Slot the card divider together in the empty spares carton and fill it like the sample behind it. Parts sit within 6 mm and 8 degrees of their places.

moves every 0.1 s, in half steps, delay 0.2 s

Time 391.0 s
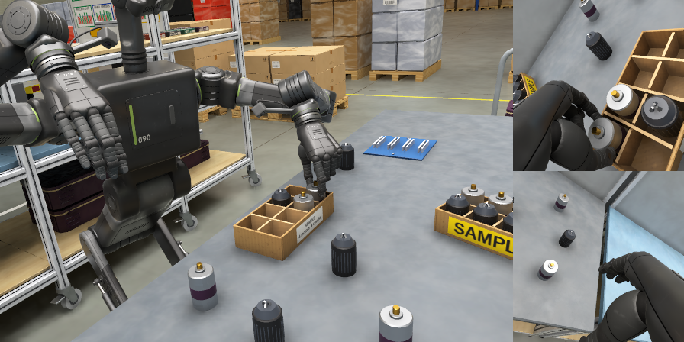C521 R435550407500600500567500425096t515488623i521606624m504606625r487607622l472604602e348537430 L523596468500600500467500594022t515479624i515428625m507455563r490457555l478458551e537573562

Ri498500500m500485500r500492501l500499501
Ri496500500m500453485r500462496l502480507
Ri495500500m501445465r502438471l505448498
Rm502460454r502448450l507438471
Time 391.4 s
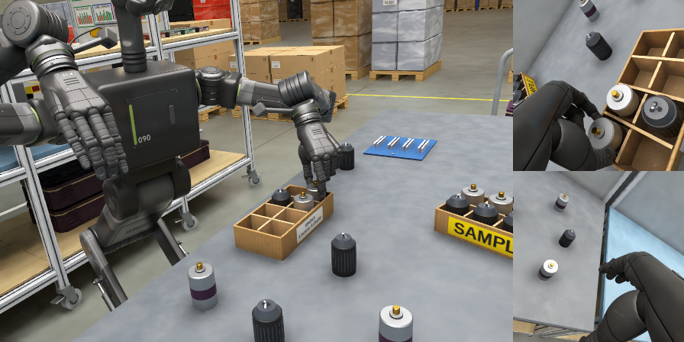C521 R435550407500600500567500425096t515488623i520606624m504596625r487601622l472603603e348537430 L523596468500600500467500594022t515479624i515428625m507455563r490457555l478458551e537573562

Ri498500500m502483465r503475452l505460452
hold
Rl500501483
Rl500501497
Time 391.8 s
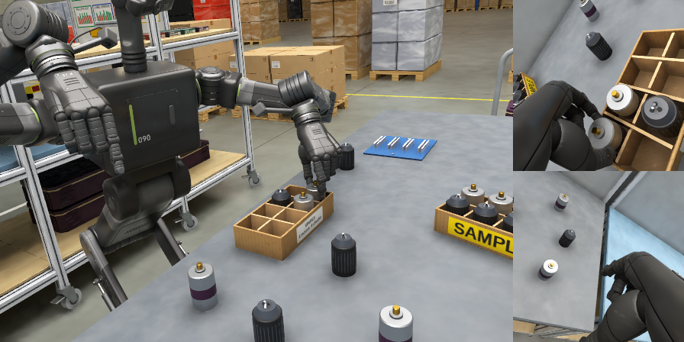C521 R435550407500600500567500425071t515488623i516604624m506545580r490540575l479538577e348537430 L523596468500600500467500594022t515479624i515428625m507455563r490457555l478458551e537573562

R510512499500502500500t500505501i500495501r500500499l500500498 L501498502t501490498i501510498
R532536493500508500500t500511501i500489501 L501500502t501500500i500501500
R552558486500512500500t500512501i500488501 L501502502t500501500i500499500
R564570482500514500500t500513500i500488500 Lt500501500i500498500
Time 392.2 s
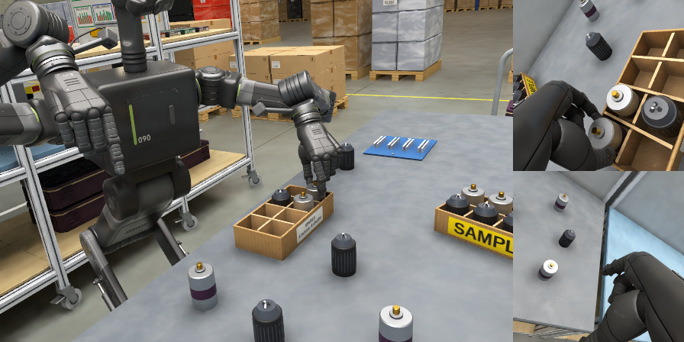C521 R437553407500600500566500424066t515491624i515602625m506543575r490540567l478539560e350538429 L523596468500600500467500594023t515479624i515428625m507455563r490457555l478458551e536573562

R569578480500514500500t500512500i500487500 Lt499501500i500498500
R570576482498514501500t500513500i500488500 Lt499502500i500497500
R568574483498514501500t500508500i500492500m500501499r500501499l501501499 L499496503t500505500i500496500m500501504r500502504l500501503
R564568484499514498500t500501500i500498500m500501500r500501500l501500500 L499494504t500504500m500501506
